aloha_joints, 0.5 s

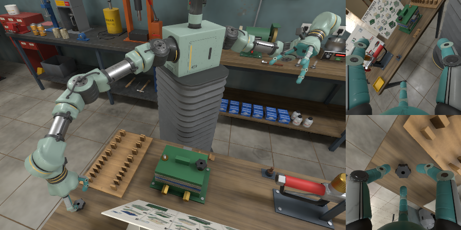R joints 58 80 -75 51 122 -88 -59, 342 -735 68, 0 0 -100, 60 80 0, 62, tips 0 -39 146, 34 19 147, -34 20 146. L joints 63 57 -23 110 -97 108 -148, 435 217 403, 14 -78 -61, -98 -18 0, 142, tips 0 82 147, 71 -41 147, -71 -41 147. Torso joints 397. Base. Camera 791 -562 747, -65 37 -66, 50 87 0
[1.094, 0.998, -0.399, 1.927, -1.698, 1.884, -2.591, 1.00, 0.000, 0.082, 0.147, 0.071, -0.041, 0.147, -0.071, -0.041, 0.147, 1.018, 1.395, -1.309, 0.886, 2.129, -1.532, -1.022, 0.43, 0.000, -0.039, 0.146, 0.034, 0.019, 0.147, -0.034, 0.020, 0.146, 0.397, 0.000, 0.000, 0.000]

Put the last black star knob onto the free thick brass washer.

[1.095, 0.997, -0.400, 1.926, -1.699, 1.885, -2.591, 1.00, 0.000, 0.082, 0.147, 0.071, -0.041, 0.147, -0.071, -0.041, 0.147, 0.981, 1.300, -1.301, 0.736, 2.127, -1.489, -1.133, 0.34, 0.000, -0.031, 0.146, 0.027, 0.016, 0.147, -0.028, 0.016, 0.146, 0.397, 0.000, 0.000, 0.000]
